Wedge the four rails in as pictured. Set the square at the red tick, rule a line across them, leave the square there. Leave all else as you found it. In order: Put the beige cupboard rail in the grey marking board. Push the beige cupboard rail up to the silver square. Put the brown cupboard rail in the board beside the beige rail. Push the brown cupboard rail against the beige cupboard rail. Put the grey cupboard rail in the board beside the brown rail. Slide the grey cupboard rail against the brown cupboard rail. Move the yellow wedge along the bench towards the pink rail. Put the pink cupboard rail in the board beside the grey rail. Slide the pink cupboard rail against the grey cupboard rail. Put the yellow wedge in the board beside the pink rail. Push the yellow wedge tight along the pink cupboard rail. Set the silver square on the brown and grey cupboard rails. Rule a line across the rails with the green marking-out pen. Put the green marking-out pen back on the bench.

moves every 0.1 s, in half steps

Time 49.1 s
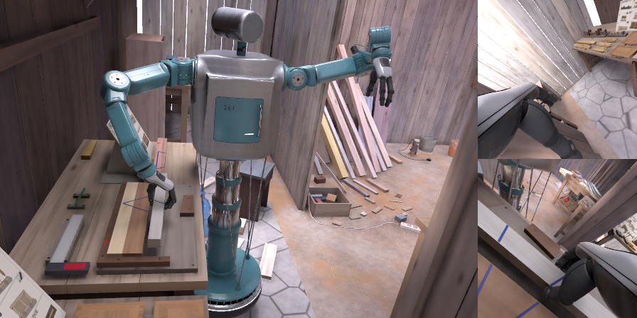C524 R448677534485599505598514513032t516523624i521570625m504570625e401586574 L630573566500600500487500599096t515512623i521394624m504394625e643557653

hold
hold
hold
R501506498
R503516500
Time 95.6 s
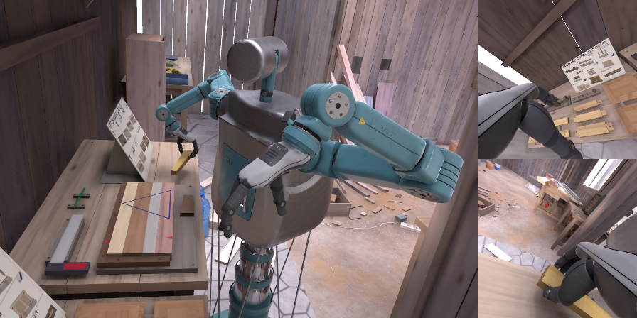C524 R460674641502599515598501480034t515522624i522570626m504570626e491590646 L517587382500600500584500554096t515512623i521394624m504394625e601571408

R494488412499484498500
R495498401497480499500t502527492i499481495e467508497
R495504396498480501500e453518493
R495506396498480501500t503529491i499480494e440518489
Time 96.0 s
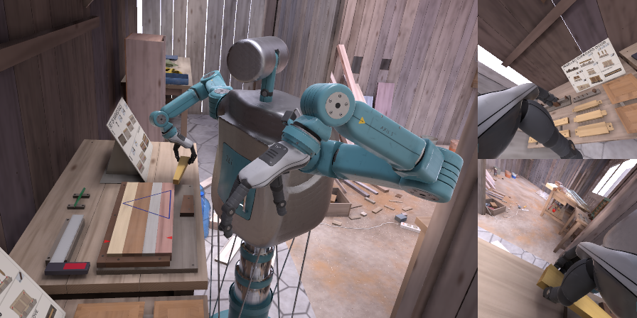C524 R458674620500599515600500495034t515522624i522570626m504570626e485592645 L517586382500600500584500554096t515512623i521394624m504394625e601571408

R495504401497480499500
R498502415499484498500
R498502433500488500500
R498502454498490501500
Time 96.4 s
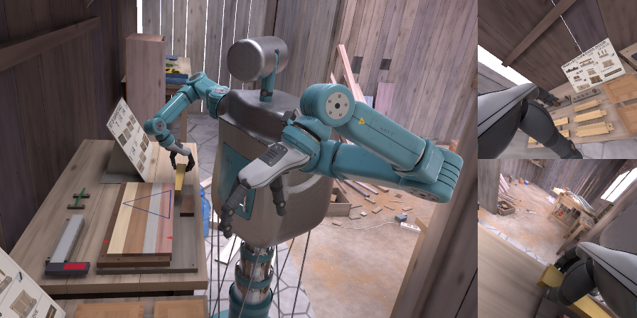C524 R458674603499599515600500506033t515522624i522570626m504570626e470594641 L517587382500600500584500554096t515512623i521394624m504394625e601571408

R499502473497494499500
R500500487
hold
hold
hold
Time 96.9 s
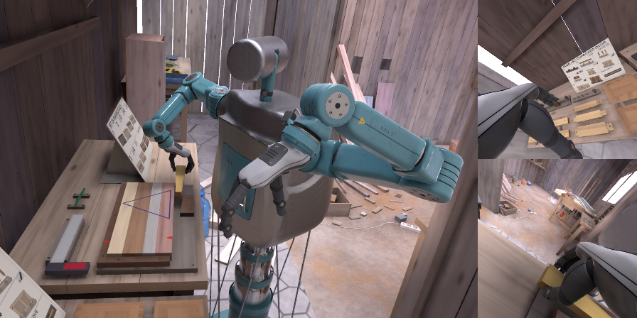C524 R458674600499599514600500508033t515522624i522570626m504570626e466594640 L517587382500600500584500554096t515512623i521394624m504394625e601571408

R500508500
R500516500
R502528499
R501536497
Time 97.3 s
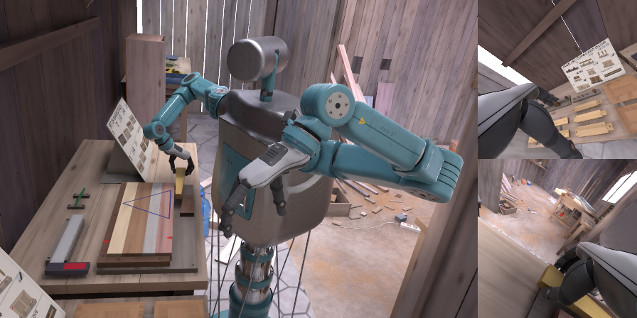C524 R458678600499599514600500508033t515522624i522570626m504570626e464594639 L517587382500600500584500554096t515512623i521394624m504394625e601571408

R499538498
R499538498
R501534497498502501500
R501528493
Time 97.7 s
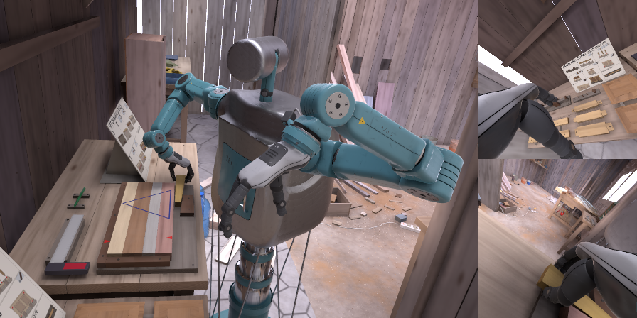C524 R458686600499599514600500507033t515522624i522570626m504570626e459595636 L517587382500600500584500554096t515512623i521394624m504394625e601571408

R502518483
R500510475
R501504477
R501500486t502522494i499485496m501492497
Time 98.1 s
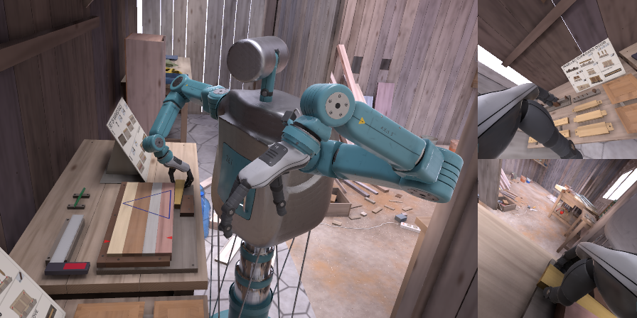C524 R458689596499599514600500507033t515522624i522570626m504570625e454597633 L517587382500600500584500554096t515512623i521394624m504394625e601571408

R501500493t500508499i500495499m500497499
R501500497t500499500i500501500m500501500
Rt500499500
Rt500499500i500502500m500502500
Rt500499500i500502500m500503500
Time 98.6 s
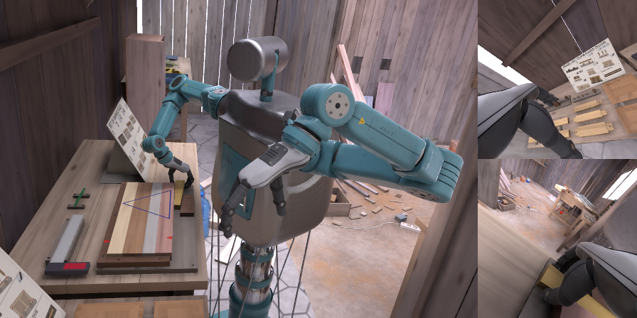C524 R458689595499599514600500507038t515519625i522572626m504572626e454597632 L517587382500600500584500554096t515512623i521394624m504394625e601571408

Rt500495500i500506500m500506500
Rt500494500i500506500m500506500
Rt500496500
Rt500499500
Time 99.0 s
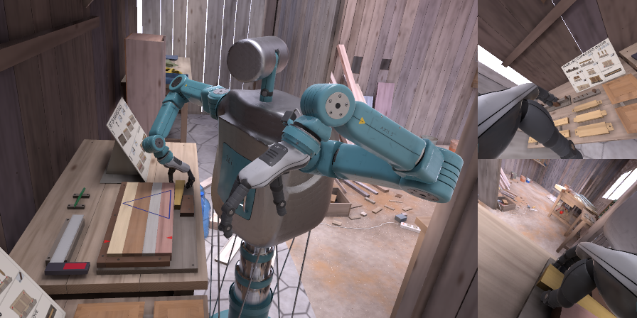C524 R458689595499599514600500507049t515514625i522579626m504578625e454597632 L517587382500600500584500554096t515512623i521394624m504394625e601571408

Ri499500500
hold
Rt500501500
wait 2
R498500505501498497500
R498498513
R495498521500496496500
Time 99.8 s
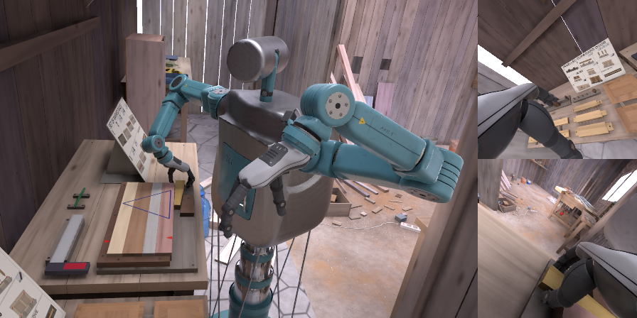C524 R458689596500599514600499508048t515515625i521578626m504579625e454597633 L517587382500600500584500554096t515512623i521394624m504394625e601571408

R494498528501494493500
R495496530501494493500
R499496528502494495500
R512498523
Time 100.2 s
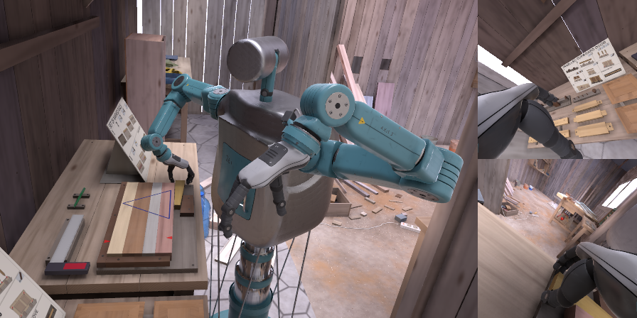C524 R458688602504599514599494512048t515515625i521578626m504579625e456596634 L517587382500600500584500554096t515512623i521394624m504394625e601571408

R525500514501498497500
R532500501
R530500489
R521500471
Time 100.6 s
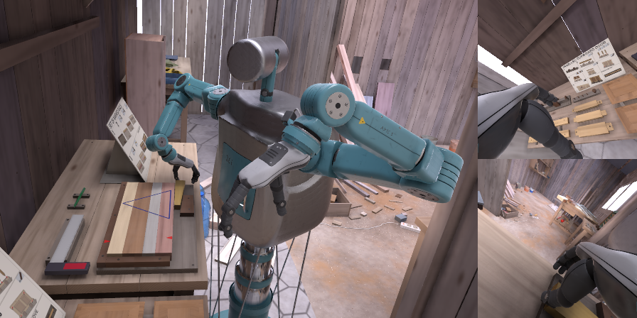C524 R463688603505599515599493513048t515515625i521578626m504579625e458595635 L517587382500600500584500554096t515512623i521394624m504394625e601571408

R512500458
R507500449
R506500447
R508498451
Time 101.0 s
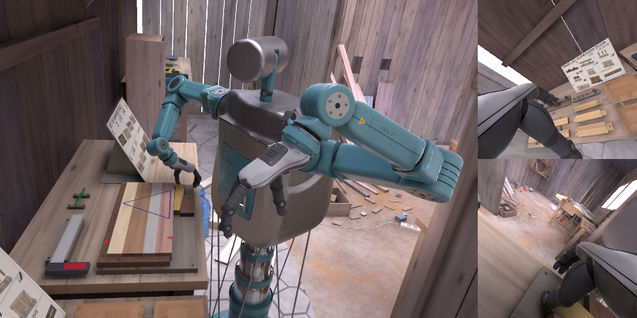C524 R466688593505599515599493513048t516515625i521578626m504579625e451598630 L517587382500600500584500554096t515512623i521394624m504394625e601571408

R506500456
R504500464
R503500471
R504500473t495500499
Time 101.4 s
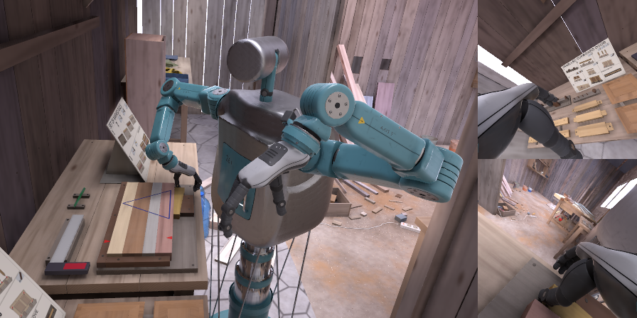C524 R467688586505599516599493513048t522515625i521578626m504579625e446600626 L517586383500600500584500554096t515512623i521394624m504394625e601571408

R505500470t491500499
R503500467t489500499
R504498464
R503498467t481501500
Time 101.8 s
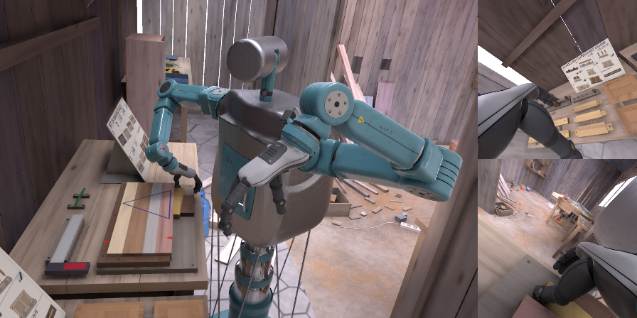C524 R467688582506599516599493511049t533514623i521578626m504579625e443601623 L517586383500600500584500554096t515512623i521394624m504394625e601571408

R500498470t477501501
R499498473t473502501
Rt470503500
Rt467503499
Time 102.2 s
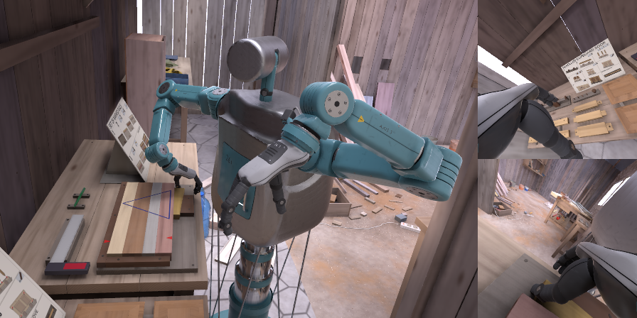C524 R468688581506598516599493510050t536513623i521578626m504579625e442601622 L517586383500600500584500554096t515512623i521394624m504394625e601571408

Rt465504499
Rt464504499
R499498473t464504499
R500498470t463504498
R500498466
R502498465t462505498
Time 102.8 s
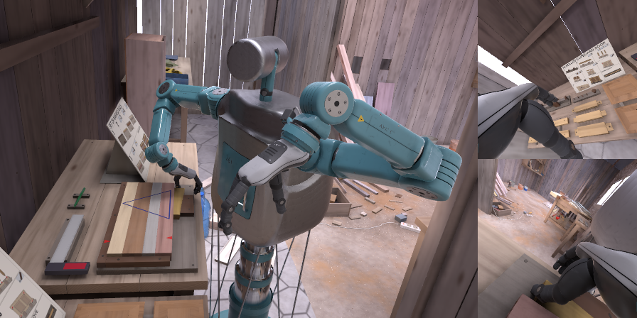C524 R468688581506598517599493509050t536513623i521578626m504579625e442601622 L517586383500600500584500554096t515512623i521394624m504394625e601571408

R500498466t461505497
hold
hold
R500498470
R499498476t461506498
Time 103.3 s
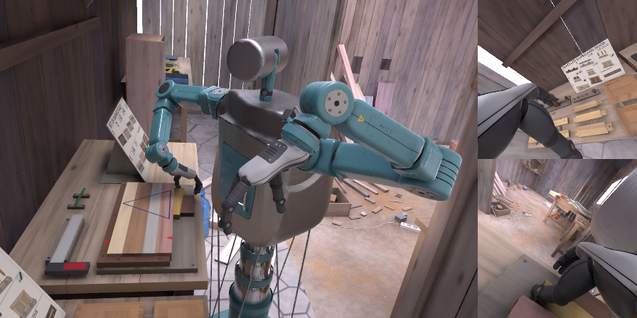C524 R468688581506598517599493508051t536513623i521578626m504579625e442601622 L517586383500600500584500554096t515512623i521394624m504394625e601571408

R497498486
R495498498
R495498512t464505498
R494498523t467505497
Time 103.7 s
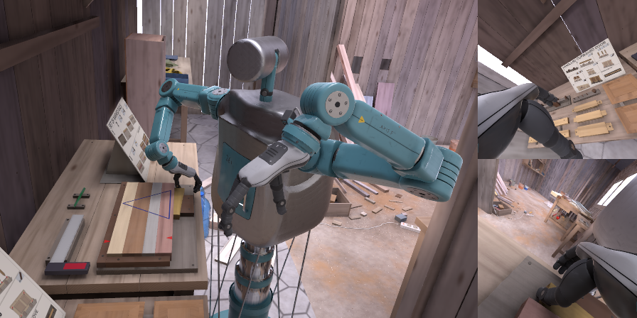C524 R467688584505599515599493509048t522515624i521578626m504579625e446600625 L517586383500600500584500554096t515512623i521394624m504394625e601571408

R496488527t470505496
R496476527t476504496
R494462519500496500500t484503496
R488452504498502501500t491501498
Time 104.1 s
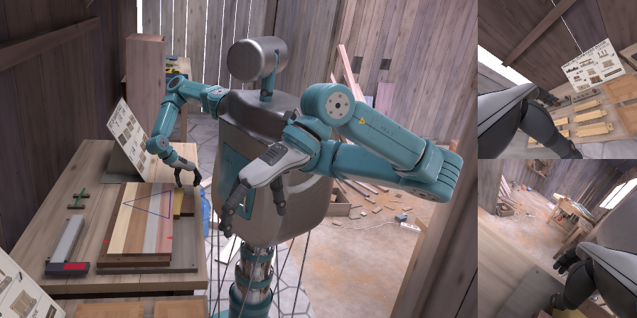C524 R466683590505599515599493511044t497520621i521578626m504579625e452597631 L517586382500600500584500554096t515512623i521394624m504394625e601571408

R481452481498508501500t502498501
R470458457496516502500t518495504i500501500m500501500
R461470430496524502500t520495504
R452484413495532503500
